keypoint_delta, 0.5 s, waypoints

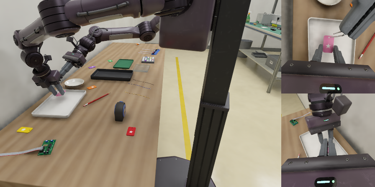R -376 327 840, -47 51 -72, -84 0 54, 2. L -393 410 797, 20 92 33, 98 -16 -14, 30. Base. Camera 456, 0 46 89, 100 -1 0

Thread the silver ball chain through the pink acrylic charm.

R500500500504500498496500503 L500500500496501501504499499 B500500500
